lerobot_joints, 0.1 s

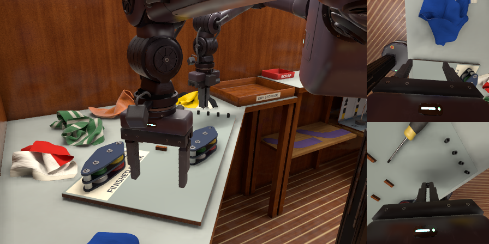R joints 107 48 -120 113 -70 3 10, 431 -212 103, 0 -1 -100, -60 -80 0, 7. L joints 123 76 -126 120 -82 4 42, 385 347 147, 0 0 -100, 100 1 0, 79. Torso joints 730. Base. Camera 223 736 416, 27 -89 -37, -96 -29 0
{"right_j1.pos": 106.9, "right_j2.pos": 48.0, "right_j3.pos": -119.7, "right_j4.pos": 113.3, "right_j5.pos": -70.2, "right_j6.pos": 3.5, "right_j7.pos": 9.6, "right_grip.pos": 7, "left_j1.pos": 122.7, "left_j2.pos": 76.2, "left_j3.pos": -126.4, "left_j4.pos": 119.7, "left_j5.pos": -82.1, "left_j6.pos": 4.0, "left_j7.pos": 42.0, "left_grip.pos": 72, "t1.pos": 730.2, "forward.pos": 0.0, "left.pos": 0.0, "turn_left.pos": 0.0}

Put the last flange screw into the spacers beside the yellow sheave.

{"right_j1.pos": 105.2, "right_j2.pos": 42.1, "right_j3.pos": -117.1, "right_j4.pos": 116.5, "right_j5.pos": -69.8, "right_j6.pos": 2.4, "right_j7.pos": 11.8, "right_grip.pos": 0, "left_j1.pos": 122.7, "left_j2.pos": 76.2, "left_j3.pos": -126.5, "left_j4.pos": 119.8, "left_j5.pos": -82.1, "left_j6.pos": 4.0, "left_j7.pos": 42.0, "left_grip.pos": 72, "t1.pos": 730.3, "forward.pos": -0.1, "left.pos": 0.0, "turn_left.pos": 0.0}
